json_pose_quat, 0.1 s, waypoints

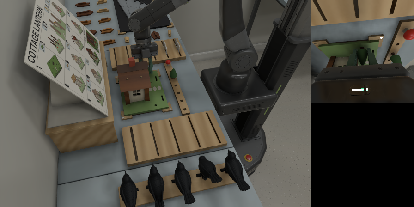R 464 -49 37, 0 35 -94, -100 -2 0, 29. Base. Camera 569 724 763, -11 -62 -77, -98 20 -2
{"arm": {"position": [0.464, -0.049, 0.037], "rotation": [0.124, -0.702, 0.690, 0.124], "gripper": 0.029}, "base": [0.000, 0.000, 0.000]}

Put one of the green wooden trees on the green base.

{"arm": {"rotation": [0.121, -0.704, 0.689, 0.122], "gripper": 0.040}, "base": [0.000, 0.000, -0.001]}
